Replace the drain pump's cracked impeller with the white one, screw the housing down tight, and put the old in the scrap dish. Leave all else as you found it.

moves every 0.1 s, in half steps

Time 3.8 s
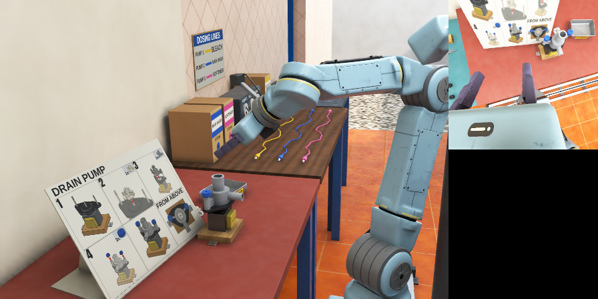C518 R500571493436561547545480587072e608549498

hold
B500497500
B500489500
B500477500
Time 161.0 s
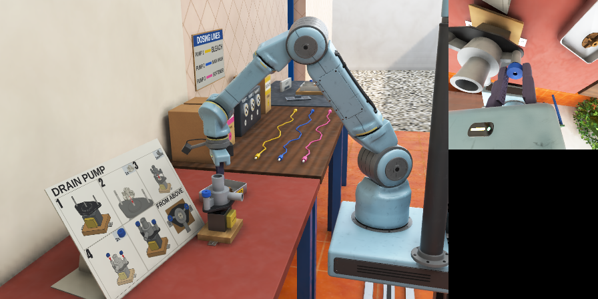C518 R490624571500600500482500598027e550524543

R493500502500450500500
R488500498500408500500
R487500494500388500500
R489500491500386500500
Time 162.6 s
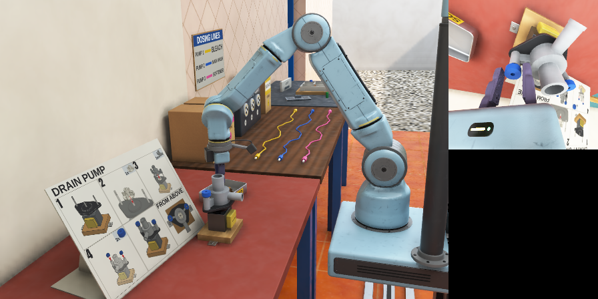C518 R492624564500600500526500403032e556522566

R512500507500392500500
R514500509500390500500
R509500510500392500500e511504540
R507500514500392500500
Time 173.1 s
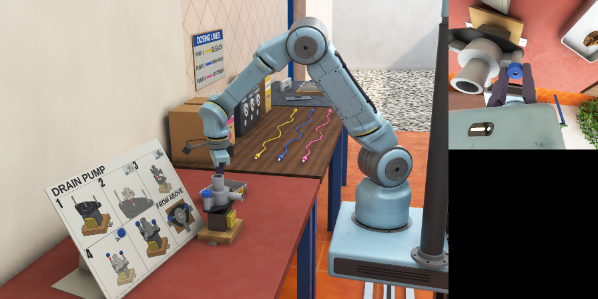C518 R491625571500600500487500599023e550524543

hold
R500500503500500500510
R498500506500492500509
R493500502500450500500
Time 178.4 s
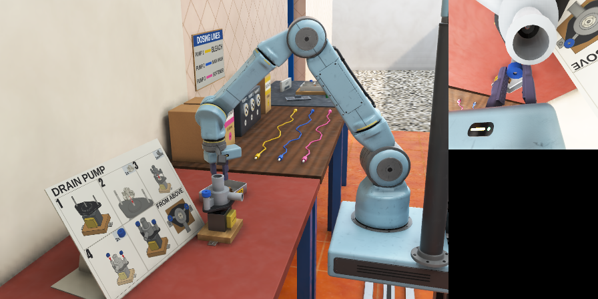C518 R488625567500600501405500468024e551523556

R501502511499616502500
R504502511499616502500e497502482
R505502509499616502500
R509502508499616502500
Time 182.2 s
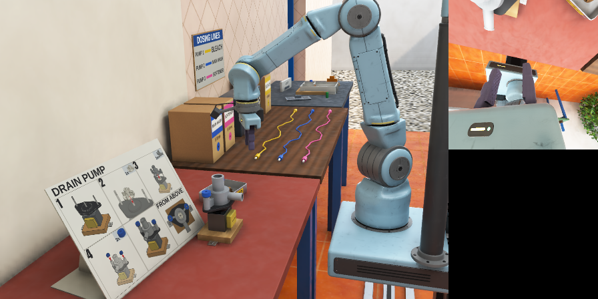C518 R513598568500600500487500599039e583510548

hold
hold
hold
hold
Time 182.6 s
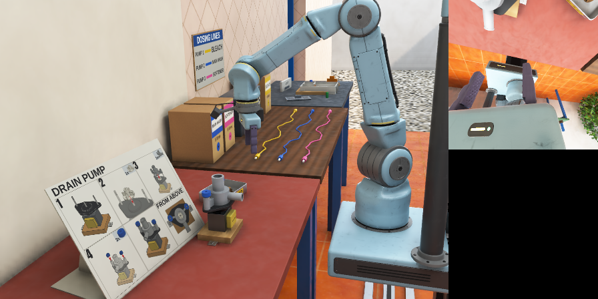C518 R513598568500600500487500599072e583510548

hold
hold
hold
hold
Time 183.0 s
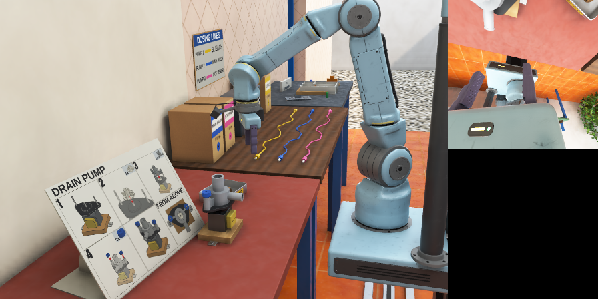C518 R513598568500600500487500599072e583510548

hold
hold
hold
hold
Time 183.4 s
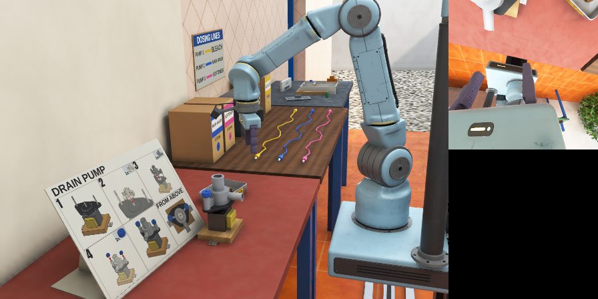C518 R513598568500600500487500599072e583510548

done
